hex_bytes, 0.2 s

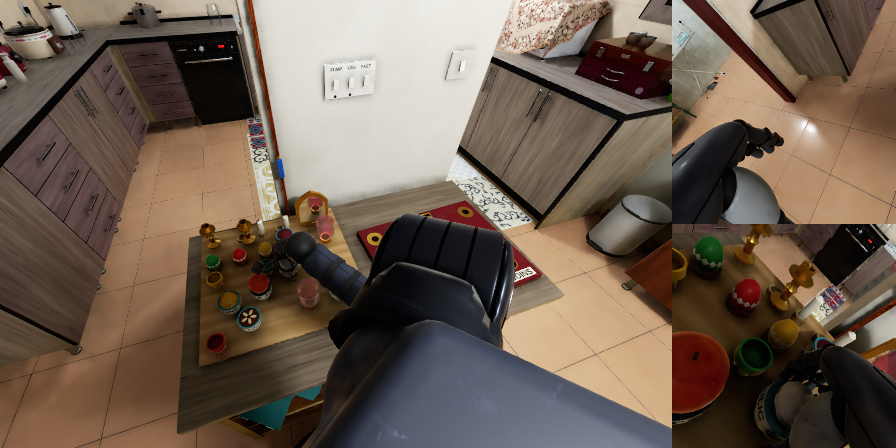R -146 682 460, 0 100 0, -52 1 85, 70, tips 15 4 125, 21 89 125, 4 90 126, -12 90 122, -28 91 108. L -469 429 -211, 0 100 0, 96 0 -29, 96, tips 15 12 123, 21 -106 124, 4 -106 125, -13 -107 122, -28 -104 102. Base. Head -61 47. Camera 726, 0 73 68, 100 0 0

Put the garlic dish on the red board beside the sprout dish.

80080080080080080048A8008188008007E58007FF7E08008007E58007FF7E9806800800800800800800000800800800800800800800800800800800800800800800800800800800800
